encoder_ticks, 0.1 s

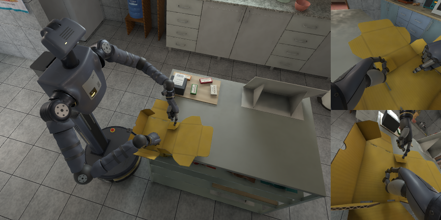R joints 33 36 -47 107 58 -69 -17, 464 -97 885, -3 -6 -100, 42 91 -6, 0, tips 33 78 95, 29 110 122, 6 40 64, -10 38 59, -22 37 54. L joints 32 36 -40 97 67 -61 33, 513 91 910, -32 -54 -78, -94 28 18, 0, tips 33 -78 95, 29 -109 121, 6 -40 64, -10 -38 59, -22 -37 55. Torso joints 759. Base. Camera 678 -565 2002, -15 54 -83, 96 27 1
2420,2460,1511,3264,2712,1257,1852,0,33,78,95,29,110,122,6,40,64,-10,38,59,-22,37,54,2407,2463,1588,3155,2811,1356,2419,0,33,-78,95,29,-109,121,6,-40,64,-10,-38,59,-22,-37,55,759,0,0,2048

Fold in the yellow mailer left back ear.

2431,2446,1487,3239,2684,1227,1864,0,33,79,95,24,95,125,6,40,64,-10,38,59,-22,37,54,2405,2443,1578,3100,2836,1396,2299,0,33,-78,95,29,-109,121,6,-40,64,-10,-38,58,-22,-37,55,759,0,0,2048
